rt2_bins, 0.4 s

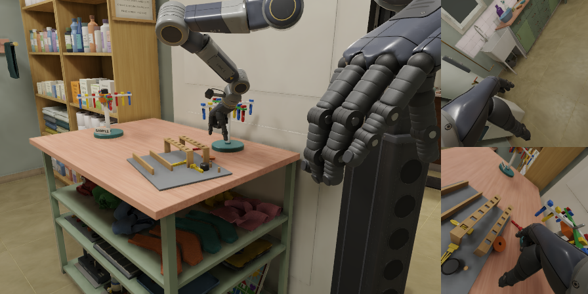R 173 -530 911, 1 1 -100, 28 -96 0, 69, tips 15 -12 123, 15 101 125, 6 44 74, -10 40 66, -22 39 60. L 284 406 1129, 0 0 -100, -100 0 0, 96, tips 15 12 123, 21 -106 124, 4 -106 125, -13 -107 122, -28 -104 102. Base. Camera 486 626 1215, -26 -92 -28, -96 27 0

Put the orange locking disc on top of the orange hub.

0 142 108 93 133 107 130 133 128 140 129 128 119 128 128 128 128 128 128 128 128 128 128 128 128 128 128 128 128 0 128 128 128 128 128 128 128 128 128 128 128 128 128 128 128 128 128 128
